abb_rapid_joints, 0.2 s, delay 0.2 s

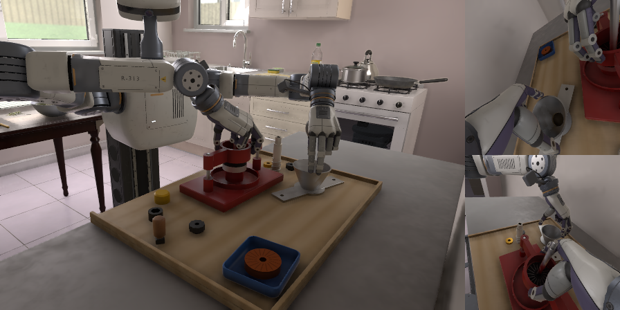R joints 112 45 -102 114 110 -46 27, 464 -30 954, -27 26 -93, 71 70 0, 71, tips 15 4 125, 24 89 126, 6 90 126, -10 43 56, -22 42 50. L joints 90 41 -77 93 90 -66 -1, 600 113 923, 0 1 -100, -61 79 1, 96, tips 15 12 123, 24 -102 126, 6 -106 125, -10 -40 66, -21 -39 60. Torso joints 544. Base. Camera 1004 -589 1210, -66 67 -34, 70 71 3
T_ROB_R: MoveAbsJ [112.2,45.0,-101.7,113.6,110.4,-45.9,27.5], vmax, fine, tool0;
T_ROB_R: g_MoveTo 71.0;
T_ROB_R: Set_thumb [14.9,3.8,124.9];
T_ROB_R: Set_index [24.0,89.3,125.9];
T_ROB_R: Set_middle [6.2,90.1,125.6];
T_ROB_R: Set_ring [-10.1,43.1,55.7];
T_ROB_R: Set_little [-22.0,41.9,50.5];
T_ROB_L: MoveAbsJ [89.6,41.3,-76.8,92.9,90.4,-66.3,-0.8], vmax, fine, tool0;
T_ROB_L: g_MoveTo 96.0;
T_ROB_L: Set_thumb [14.6,12.1,122.7];
T_ROB_L: Set_index [23.8,-101.7,125.6];
T_ROB_L: Set_middle [6.2,-106.3,125.4];
T_ROB_L: Set_ring [-9.6,-39.9,66.2];
T_ROB_L: Set_little [-21.1,-39.3,59.5];
Set_torso [544.0];
Set_base [0.0,0.0,0.0];

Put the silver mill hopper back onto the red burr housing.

T_ROB_R: MoveAbsJ [111.0,45.0,-104.4,114.8,107.7,-42.6,27.9], vmax, fine, tool0;
T_ROB_R: g_MoveTo 56.2;
T_ROB_R: Set_thumb [15.9,9.8,124.9];
T_ROB_R: Set_index [24.0,87.3,125.9];
T_ROB_R: Set_middle [6.2,87.2,125.6];
T_ROB_R: Set_ring [-10.2,43.3,55.6];
T_ROB_R: Set_little [-21.3,41.1,50.8];
T_ROB_L: MoveAbsJ [88.1,41.7,-77.2,93.5,89.4,-64.8,-0.9], vmax, fine, tool0;
T_ROB_L: g_MoveTo 86.4;
T_ROB_L: Set_thumb [14.6,1.1,124.7];
T_ROB_L: Set_index [23.8,-102.9,125.5];
T_ROB_L: Set_middle [6.2,-94.3,125.4];
T_ROB_L: Set_ring [-9.7,-39.8,66.2];
T_ROB_L: Set_little [-20.9,-39.4,59.6];
